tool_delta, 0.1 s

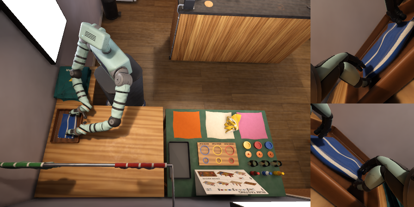R -649 1458 451, -28 95 -11, -96 -28 -1, 32, tips 12 17 104, 18 61 105, 3 62 105. L -646 1460 288, -28 95 -11, 96 28 1, 31, tips 12 -17 104, 18 -61 105, 3 -61 105. Base. Camera 1495, 4 93 37, 100 -4 0

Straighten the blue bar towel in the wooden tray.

R501498486502500500501t500499500i500500500m500500500 L498502485498500501502t500501500i500499500m500499500 B500500500
